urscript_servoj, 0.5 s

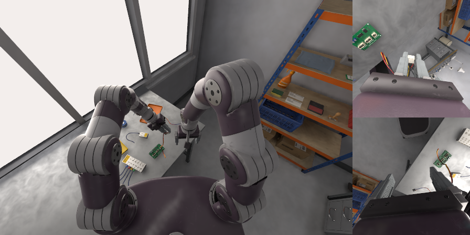R joints -21 21 9 128 0 21 21, 341 -82 1071, 0 0 -100, 0 100 0, 94. L joints -6 38 33 81 -129 -48 -31, 447 22 1011, -15 -57 -81, 13 -82 55, 20. Torso joints 845. Base. Camera 17 -5 1713, 60 -4 -80, -7 -100 0
servoj([-0.3663, 0.3749, 0.1623, 2.2364, -0.0005, 0.3687, 0.3666]) # right
rq_move(0) # right
servoj([-0.0963, 0.6634, 0.5705, 1.4062, -2.2537, -0.8395, -0.5380]) # left
rq_move(200) # left
set_torso([0.845])
set_base([0.000, 0.000, 0.0000])

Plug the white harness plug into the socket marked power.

servoj([-0.0597, 0.6393, 0.5339, 1.5261, -2.4189, -0.8300, -0.1388]) # left
rq_move(255) # left
set_base([0.000, 0.000, -0.0005])
